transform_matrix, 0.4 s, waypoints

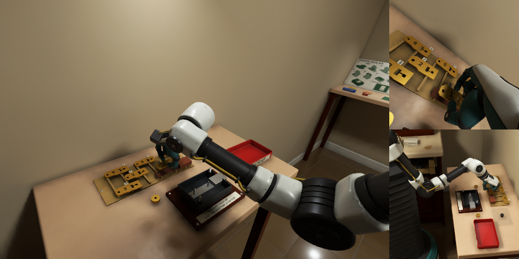R 538 -377 907, -1 1 -100, 90 -44 -1, 12, tips 17 28 107, 17 65 108, 6 45 63, -10 43 56, -22 41 51. Base. Camera 276 65 1313, 33 -82 -47, -90 -42 9
matrix: 0.436 0.900 -0.011 0.538 0.900 -0.436 0.007 -0.377 0.002 -0.013 -1.000 0.907; gripper: 0.012; thumb: 0.017 0.028 0.107; index: 0.017 0.065 0.108; middle: 0.006 0.045 0.063; ring: -0.010 0.043 0.056; little: -0.022 0.041 0.051
base: 0.000 0.000 0.000

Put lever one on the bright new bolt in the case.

matrix: 0.444 0.896 -0.011 0.459 0.896 -0.444 0.008 -0.364 0.003 -0.013 -1.000 0.913; gripper: 0.000; thumb: 0.018 0.040 0.101; index: 0.019 0.055 0.103; little: -0.021 0.041 0.052
